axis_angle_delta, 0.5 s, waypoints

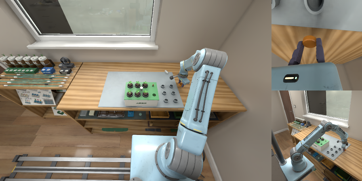R 638 -199 60, 5 -12 -99, 94 34 0, 36. Base. Camera 16 187 698, 63 2 -78, 3 -100 0

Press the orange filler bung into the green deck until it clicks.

position: -5.3 8.1 5.4; rotation: -0.01 0.03 -1.00 15.9; gripper: 2.6
